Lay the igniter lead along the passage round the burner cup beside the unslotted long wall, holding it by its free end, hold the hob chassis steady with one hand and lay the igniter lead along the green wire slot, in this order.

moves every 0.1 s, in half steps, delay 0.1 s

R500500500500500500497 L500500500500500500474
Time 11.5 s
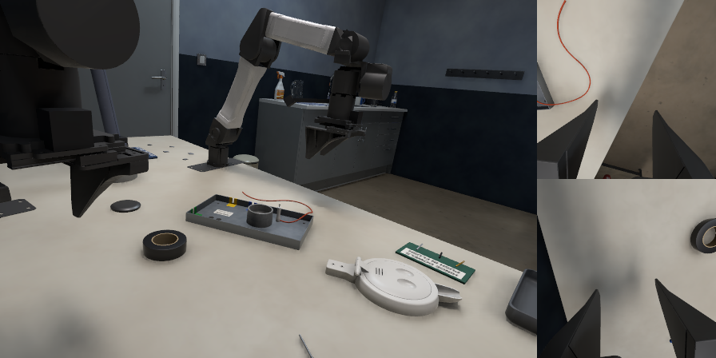C518 R444540316497600503559499581075 L531542435498600500559501581075

R506500513502490499500 L508500512500498500500
R516500535502472496493 L520500525499496498460
R526502560503452493500 L526500535501494497480
R533500581503438491489 L526500538499494496500
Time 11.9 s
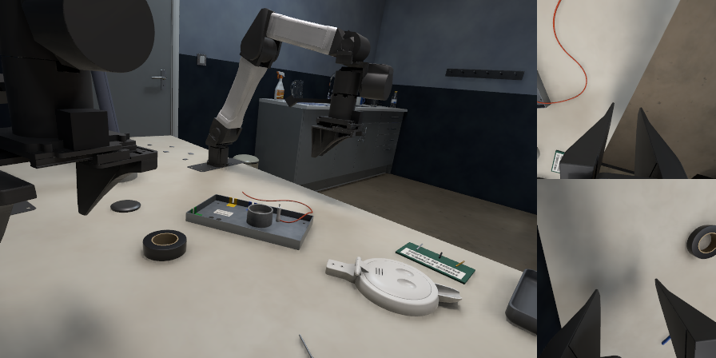C518 R447541321498600504546498589068 L534542439499600500557500582031

R536498589505430489500 L519500528
R537498591505428489495 L510498518499498498500
R537500591507428488500
R537500591505428487496 L503496505
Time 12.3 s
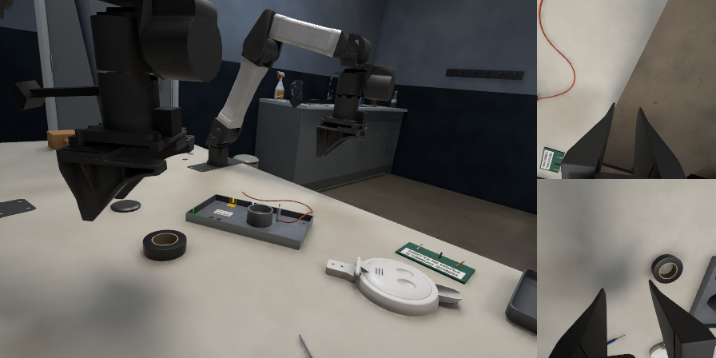C518 R454542338501600507502493600059 L536542442499600500555500584031

R536502592505428487500
R537502593505428489496
R538504592505428489500
R541504593507426488495
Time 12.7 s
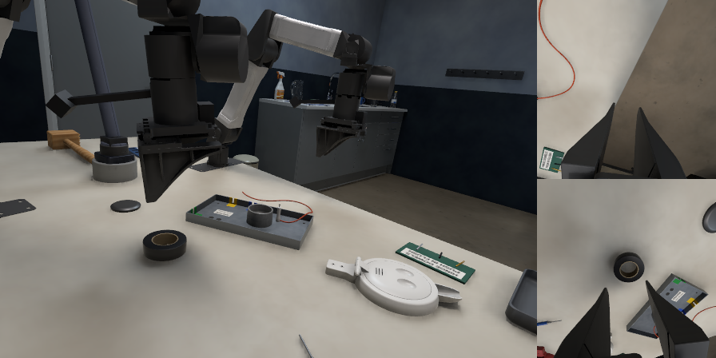C518 R461542357503599512451491587046 L536542442499600500555500584031

R546508592507426488500
R546512592507428488497
R546514597507428488500
R548514600505430487497
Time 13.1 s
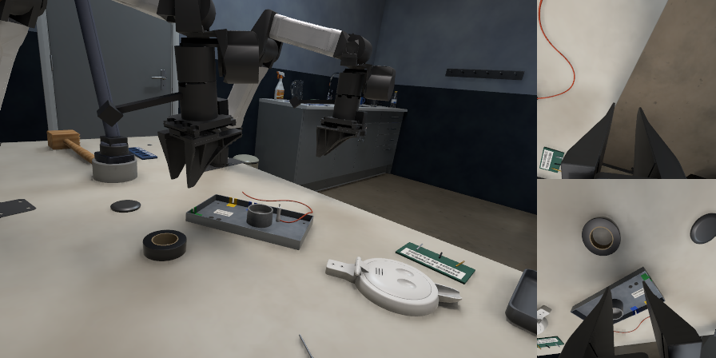C518 R468544373503598517417493555040 L536542442499600500555500584031

R552516605506430484500
R552520609505430482497
R553524614505428482500
R554530616505428479496
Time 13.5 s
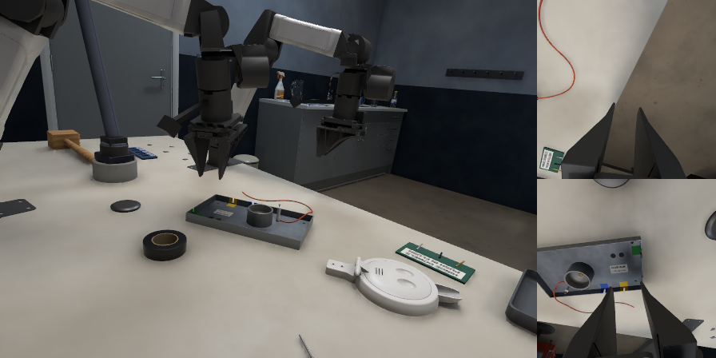C518 R476547391505598521402501518037 L536542442499600500555500584031

R552532617507428481500
R548534614505430482500
R547534608505434482500
R541534596506440484497
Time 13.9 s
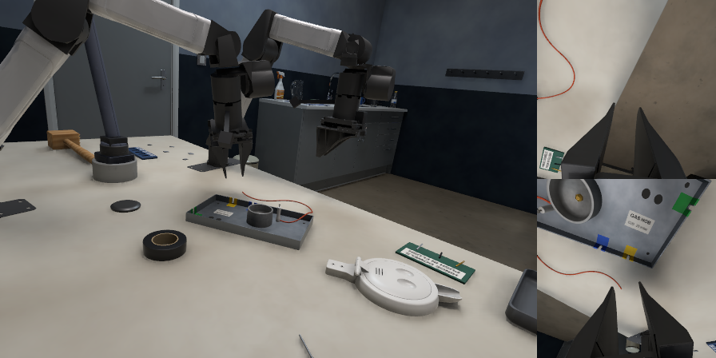C518 R484552411505596526404512474033 L536542442499600500555500584031

R534530579505450487500
R526524560503464491500
R518516541503478493500
hold
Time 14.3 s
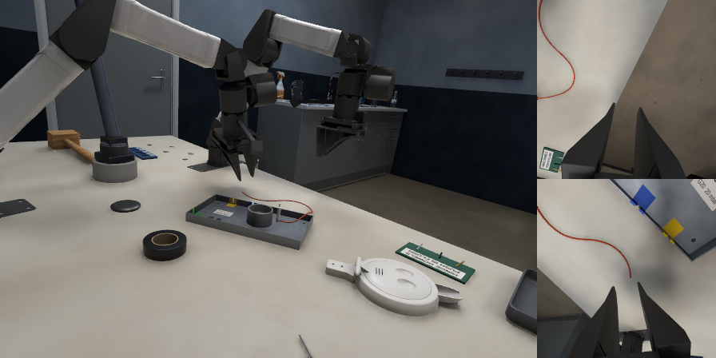C518 R489556421505596529415519452030 L536542442499600500555500584031

R505506514502494499500
hold
R502506511501496502496
R502518506499498506500
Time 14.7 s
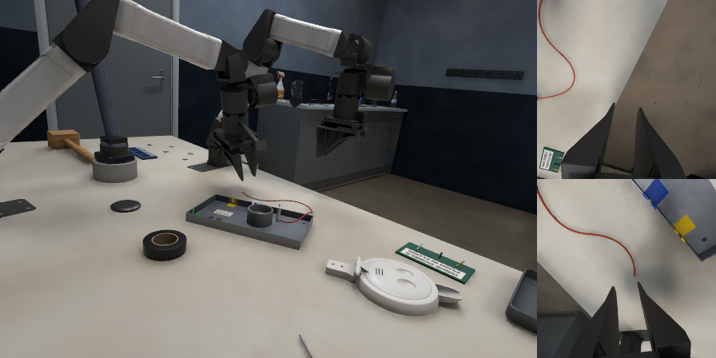C518 R490556422505596529415520450026 L536542442499600500555500584031

R498532501496502515500
R497542499493502519500
R494542499493504519500
R496538498494504516500
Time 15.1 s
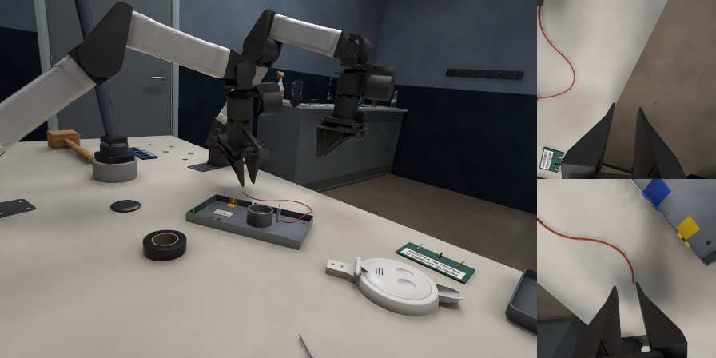C518 R489563421496597525413509451026 L536542442499600500555500584031

R497536499496502512497
R501534502498502508497
R498532501498502508500
R500528500
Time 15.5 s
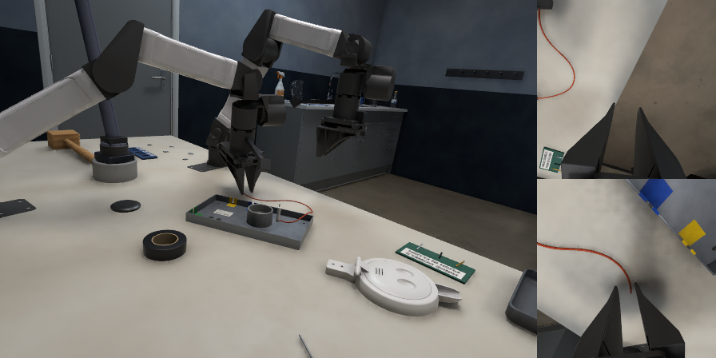C518 R489565422493597523413505451023 L536542442499600500555500584031

hold
R500528500501500504477
hold
hold
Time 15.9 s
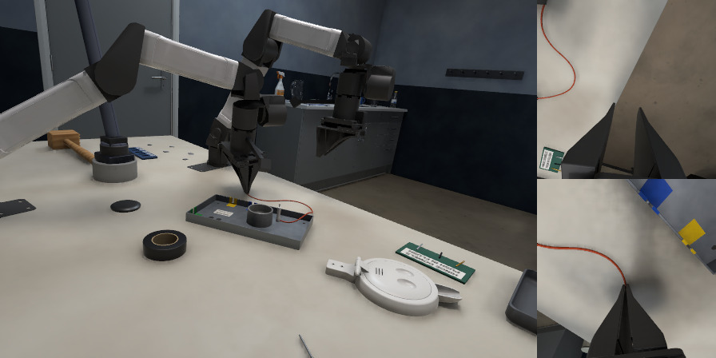C518 R490565422493597524413505451000 L536542442499600500555500584031

R499516498499502503500
R499496498502502499500
R498480497504500495500
R499468498508500490500
R502462499507500488500
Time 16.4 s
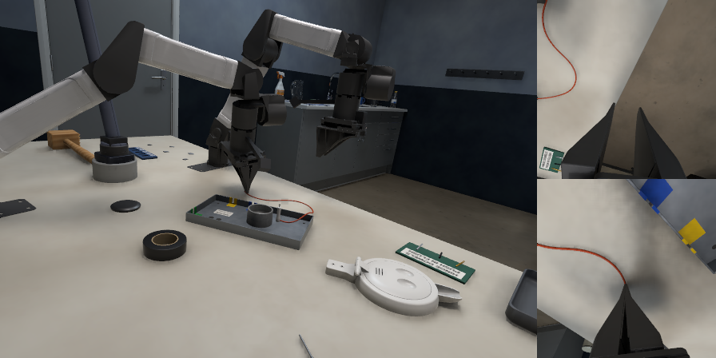C518 R489565421494597524413506452000 L536542442499600500555500584031

hold
hold
R504480499
hold
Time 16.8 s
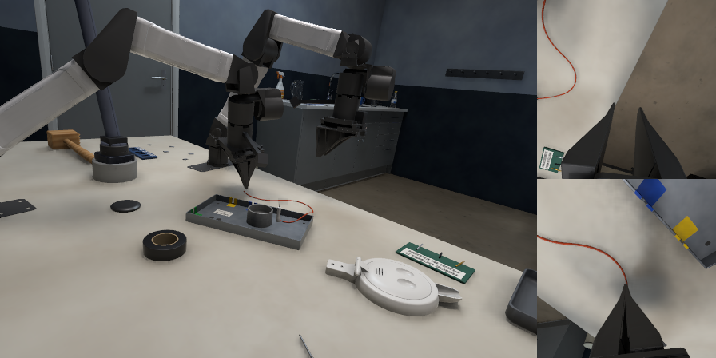C518 R489562421497597526413510452000 L536542442499600500555500584031

R503484501504500495522
R506484498496496493500
R507484496483488490500
R509490492473488485500
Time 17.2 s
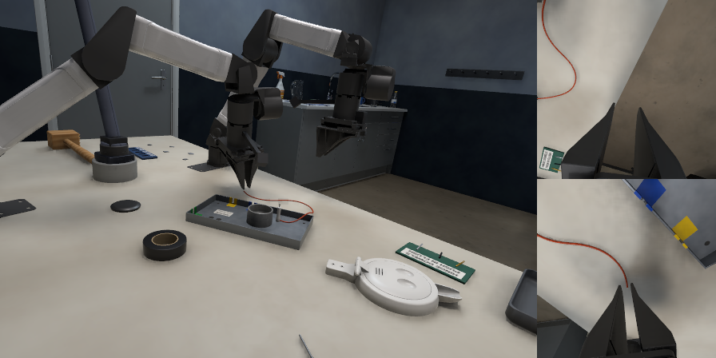C518 R489562421498597523414510450022 L536542442499600500555500584031

R506506498468494485500
R502522506473498492500
R499536506482500502500
R497542502488500508500
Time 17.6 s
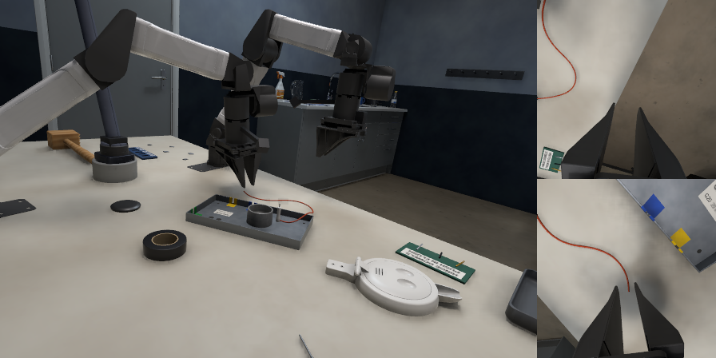C518 R490562420505600507416508446022 L536542442499600500555500584031

R496538501
R500530500496500505500
R500524500498500504478
hold
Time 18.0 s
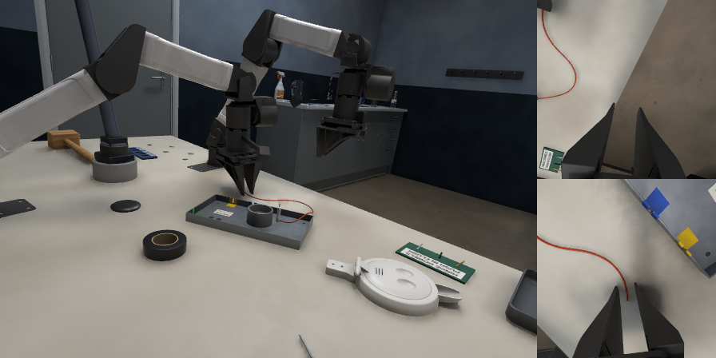C518 R490566420501600503416503446009 L536542442499600500555500584031

R502524506
hold
R505524504500500500500
R505510504501500497500
R503488505503500493500
R505468504505500489500
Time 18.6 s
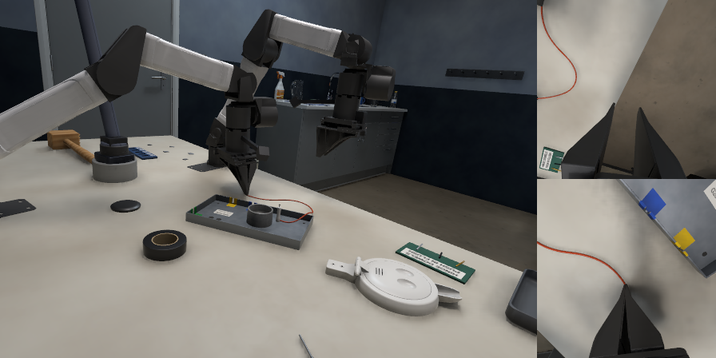C518 R490566420502600503416503446000 L536542442499600500555500584031

R505450504509500484500
R506446506508500483500
hold
R506470506
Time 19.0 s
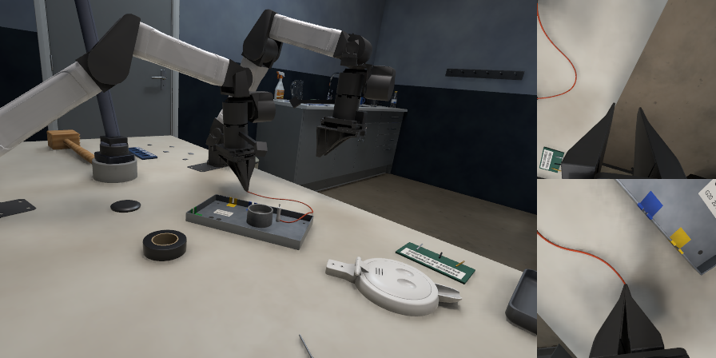C518 R490561420507600506417509446000 L536542442499600500555500584031

hold
hold
R514478503510502486500
R532464500523504470500
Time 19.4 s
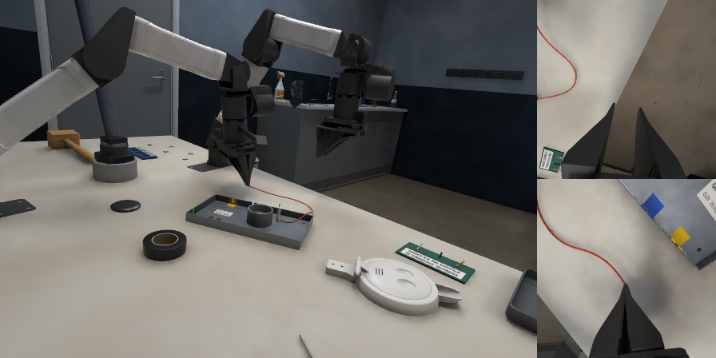C518 R491560420512599510417515447000 L536542442499600500555500584031

R558450497537510455500
R588444484552518448500
R608438463555530449500
R611432439547538456500
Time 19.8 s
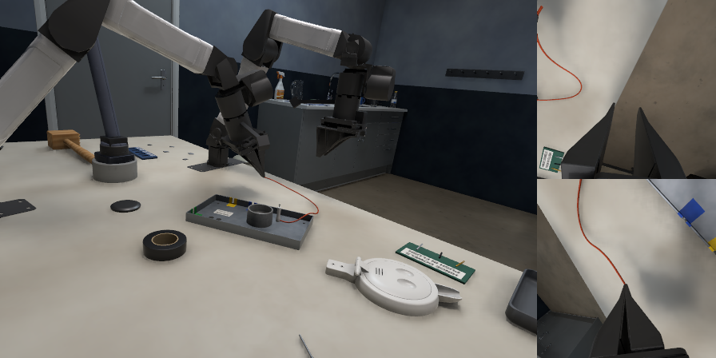C518 R505553419540586532421550464000 L536542442499600500555500584031

R603420423538548467500
R588412416538554477500
R574400409540558485500
R571386401546562486500
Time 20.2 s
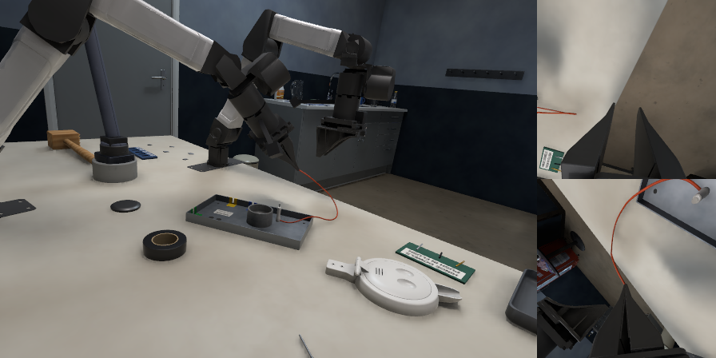C518 R521542403561571533423564505000 L536542442499600500555500584031

R561388391549566491500
R546404379552568499500
R522436369552568509500
R497474364550566517500
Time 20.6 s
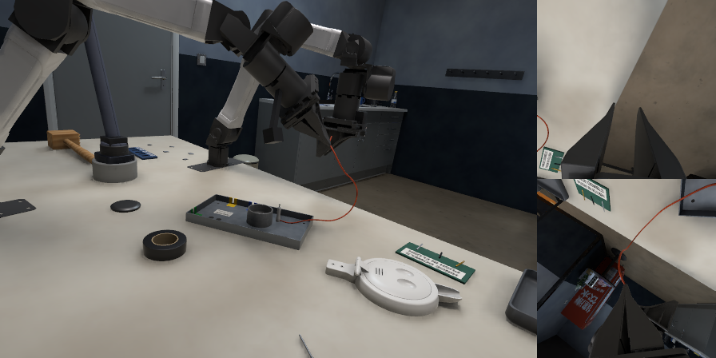C518 R530523378577560523441553561000 L536542442499600500555500584031

R473510364548564525500
R455530369543560529500
R442530375538556527500
R434530381534556525500
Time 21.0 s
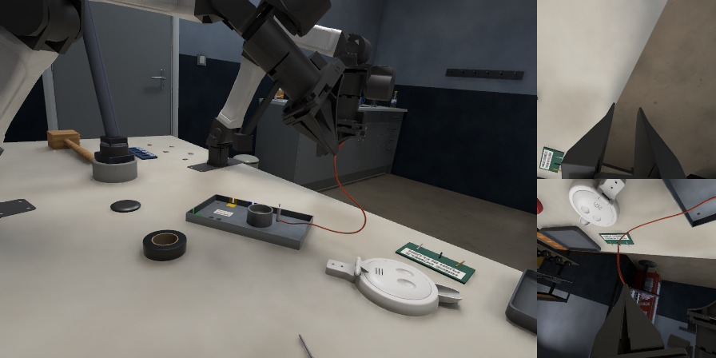C518 R522529354572569510465524591000 L536542442499600500555500584031

R423530386534556525500
R419528391532554522500
R414526391531556520500
R409530397531558520500
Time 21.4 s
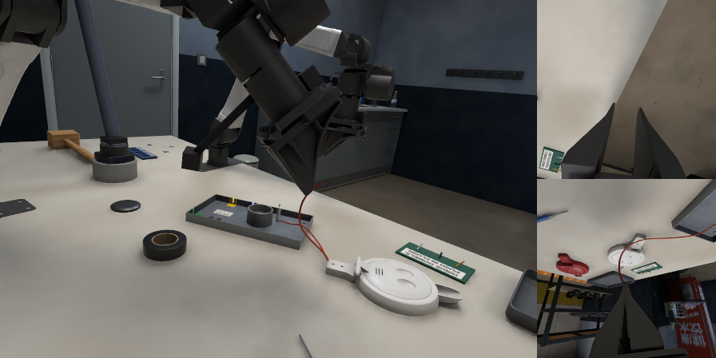C518 R510536335563577501494504600000 L536542442499600500555500584031

R397532413533560524500 L492496496500500500500
R385532430536564529500 L476498482501496502500
R371528467539562536500 L453502462503492505500
R363520508539554546500 L424508438507490510500
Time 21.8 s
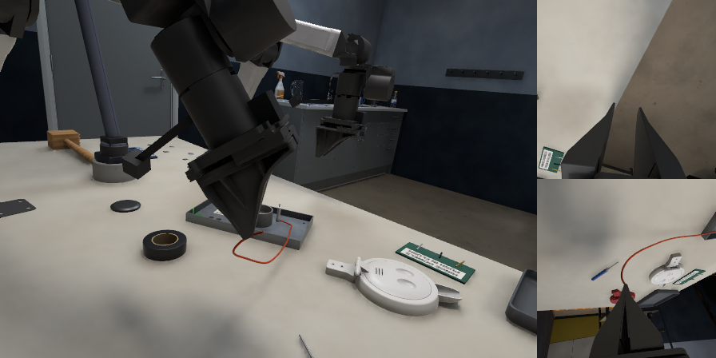C518 R487545321543590497539484591000 L531543437497600501552500585031

R361512544534544550500 L405510424507486514500
R366506566528538549500 L396516418508484516500
R375504580521536539500 L397524420510484518500
R384506588514534532500 L396532421511484519500
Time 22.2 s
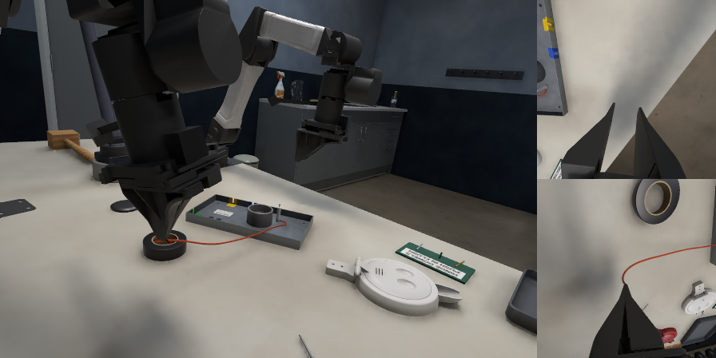C518 R466547331518598507562484576000 L516544423490599503545501589031

R397510601507536522500 L398536424511484519500
R408512610503542515500 L404538425510486518500
R424516619497546507500 L415538432507490514500
R443518623492548498500 L431534441504492509500
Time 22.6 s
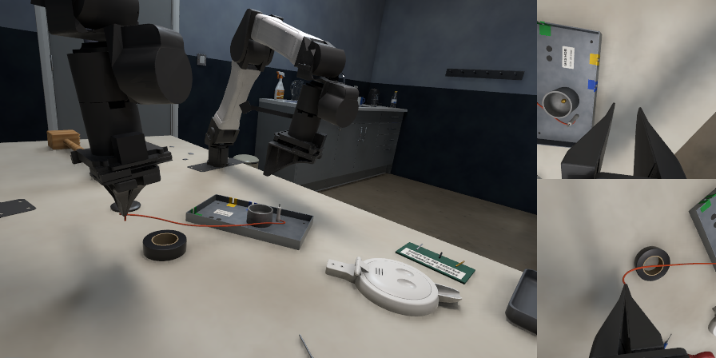C518 R449550351510599507581488557000 L498551410479597508537500593031

R460520626487548492500 L449528450502492506500
R474518626488546486500 L463522460501494504500
R485516614490542482500 L477516472
R492514595492536481500
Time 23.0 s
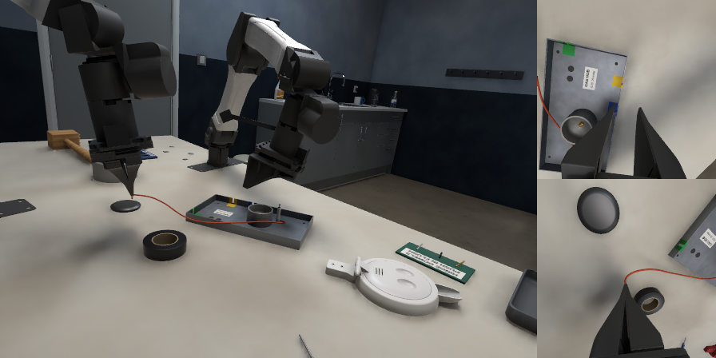C518 R444553377520598495594482530000 L491555404476597509534500594031

R495512571496528483500 L495506489
R496508551498518487500
R497506531499510491500
hold
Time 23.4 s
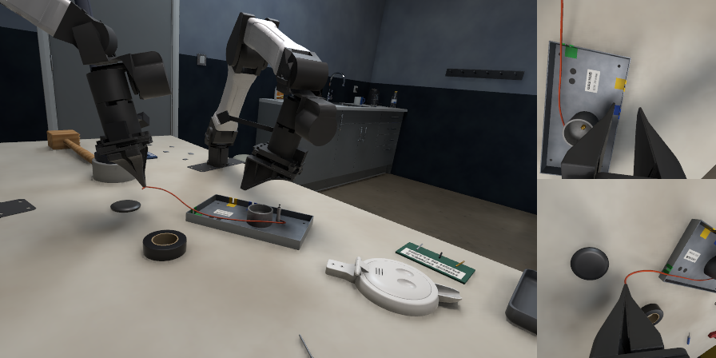C518 R444555386526596492595476520000 L491555404476597509534500594031

hold
hold
R500500500
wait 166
L497508492499498503500
L496520493498498504500
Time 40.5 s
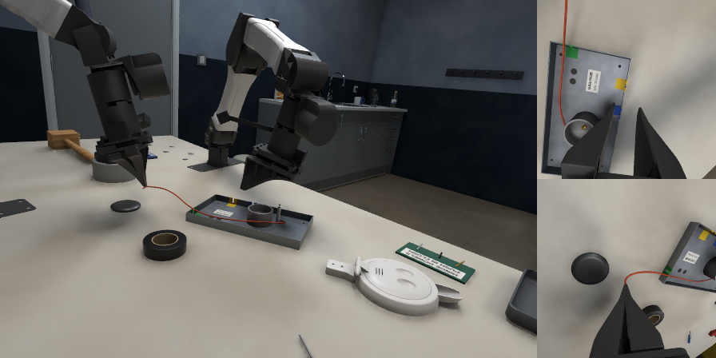C518 R444555387526596492595476520000 L491555404476597509534500594031

L491536494493500504495
L487548499494500506500
L488548503494500506496
L493538500
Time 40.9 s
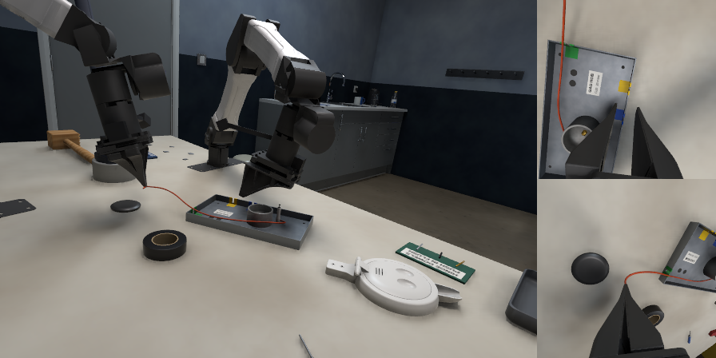C518 R444555387526596492595476520000 L490561403475597505533504594022

L496532501
L498522501
hold
hold
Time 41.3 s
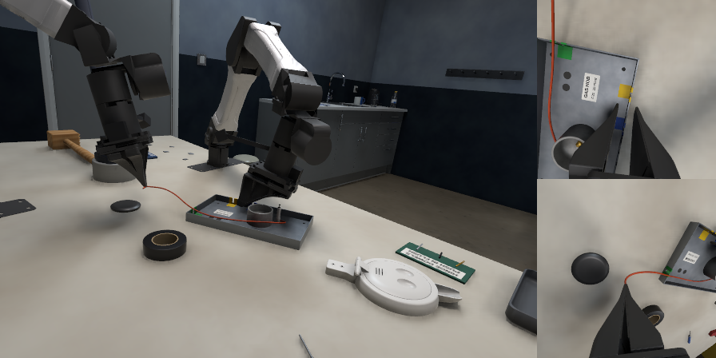C518 R444555387526596492595476520000 L490565402475597503533506594022

L496510505501500504478
hold
hold
hold
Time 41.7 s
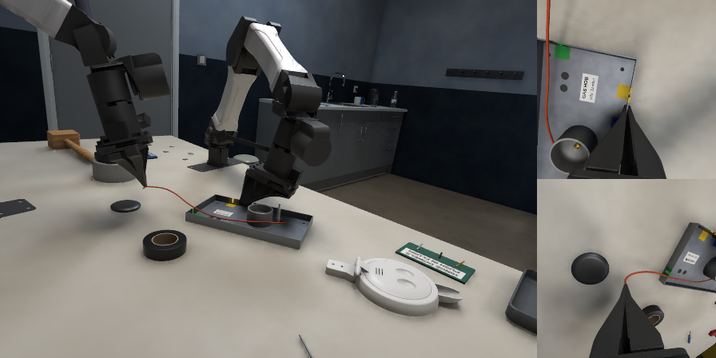C518 R444555387526596492595476520000 L490565403474597503533506594001

hold
hold
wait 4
R498518501500506500500
R495536503501510502500
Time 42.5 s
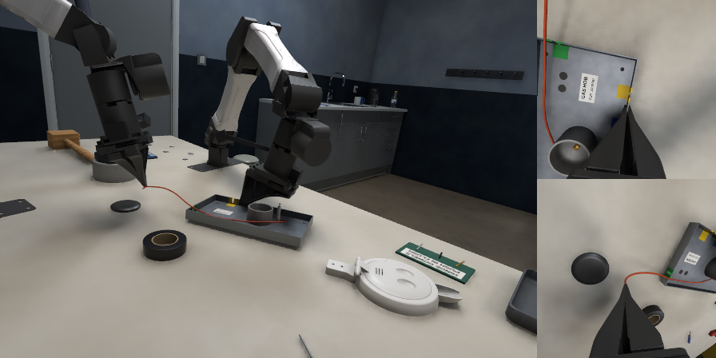C518 R444556387526596492595476518000 L490565403474597503533506594001

R491552508503512505500
R490558517506512506500
R494552531507512503500
R499540542506510501500
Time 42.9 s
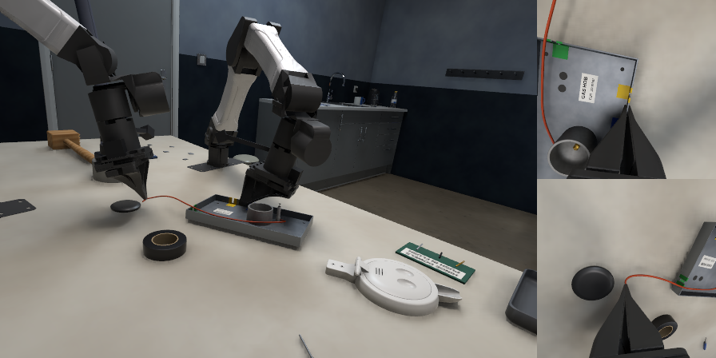C518 R443564390524597493597477510000 L490565403474597503533506594001

R506526544506506501500
R507518536
R506510523503500501500
R504508517
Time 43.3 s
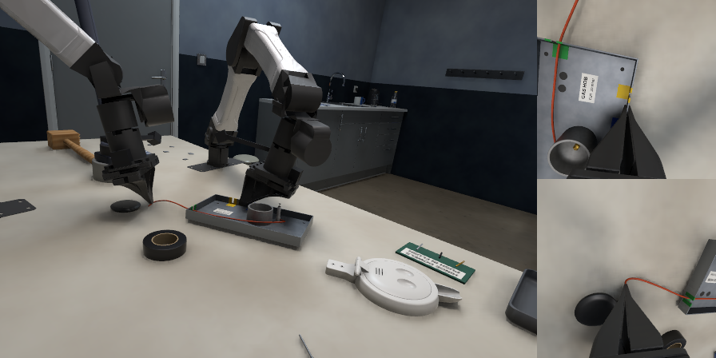C518 R444567395524597494597477507000 L490565403474597503533506594001

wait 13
L498510501504502502500
L498510501507502500500
L500510500509500499500
R506508515503498501518 L500510500509500499521
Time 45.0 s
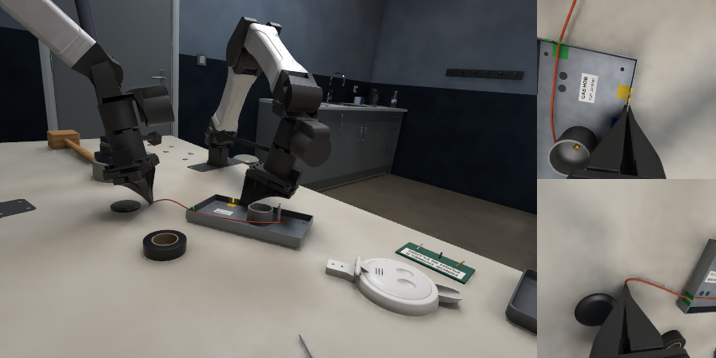C518 R444567395524597494597477507000 L489565403475597506533502594001

L500510500507500500500
hold
hold
R486510512503498508505 L501506497502500499505
